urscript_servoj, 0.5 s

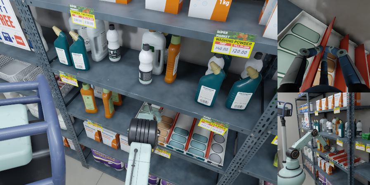R joints -17 49 90 38 -23 63, 734 164 78, 83 1 -56, 1 -100 -1, 1, tips 0 -10 147, 6 5 146, -6 5 146. Torso joints 313. Base. Camera -85 -71 1071, 66 30 -69, 41 -91 0
servoj([-0.2894, 0.8543, 1.5671, 0.6577, -0.3992, 1.1023])
rq_move(253)
set_thumb([0.000, -0.010, 0.147])
set_index([0.006, 0.005, 0.146])
set_middle([-0.006, 0.005, 0.146])
set_torso([0.313])
set_base([0.000, 0.000, 0.0000])

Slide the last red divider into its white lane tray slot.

servoj([-0.2790, 0.9039, 1.5596, 0.5317, -0.4248, 1.2221])
rq_move(255)
set_thumb([0.000, 0.003, 0.140])
set_index([-0.006, -0.004, 0.138])
set_middle([0.007, -0.004, 0.138])
